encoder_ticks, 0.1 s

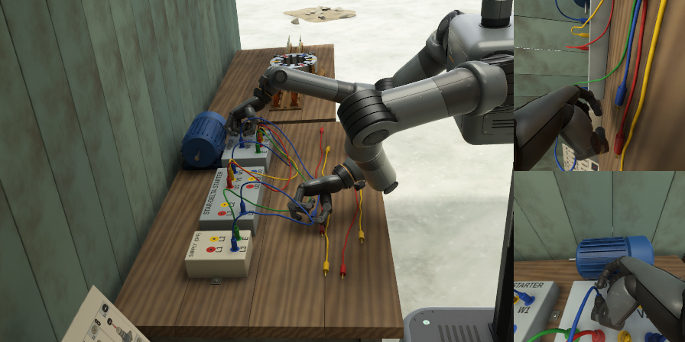R joints 32 23 -2 79 44 -68 36, 715 -227 87, 4 65 -76, 97 -22 -14, 4, tips 17 32 107, 25 61 109, 6 44 75, -13 40 67. L joints 84 43 -127 121 15 -100 97, 504 170 31, 31 70 -64, -95 23 -21, 10, tips 17 -28 107, 26 -65 109, 6 -44 75, -13 -40 66. Torso joints 648. Base. Camera 405 1353 814, 15 -87 -47, -99 -12 -10
2416,2310,2023,2952,2545,1277,2462,4,17,32,107,25,61,109,6,44,75,-13,40,67,3001,2541,606,3427,2217,906,3155,10,17,-28,107,26,-65,109,6,-44,75,-13,-40,66,648,0,0,2048

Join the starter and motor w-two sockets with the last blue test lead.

2415,2310,2023,2951,2546,1279,2461,4,17,31,108,26,61,109,6,44,74,-13,40,66,2991,2515,605,3405,2227,902,3166,10,17,-28,108,25,-65,108,6,-44,75,-13,-40,67,649,0,0,2048
